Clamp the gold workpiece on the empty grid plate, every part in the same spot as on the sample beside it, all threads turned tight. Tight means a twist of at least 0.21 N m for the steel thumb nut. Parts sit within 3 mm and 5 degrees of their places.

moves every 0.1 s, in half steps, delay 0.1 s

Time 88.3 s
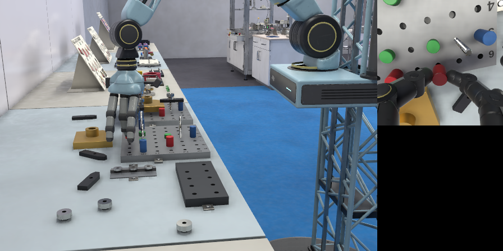C515 R456589567500600495486495401018t500478676i530595676m500519678r470595676e522430599

R501502503502500501500
R501506503503500499500
R500508500
R499510502
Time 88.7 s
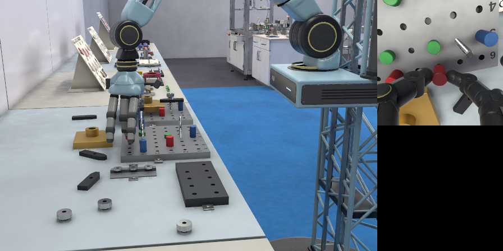C515 R456590567500600496486496401018t500478676i530595676m500519678r470595676e522430598

R499516502
R500518500
R500512500
R502504501
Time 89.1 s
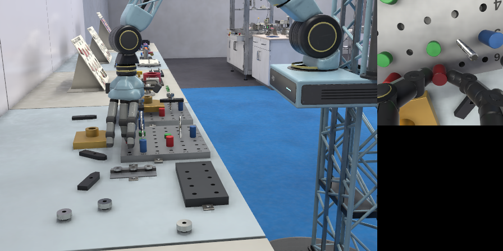C515 R456594567500600496486497401018t500478676i530595676m500519678r470595676e520432598

hold
hold
R500500500t500506498m500492497
R500502500t500502499m500497499
Rt500499500m500501500
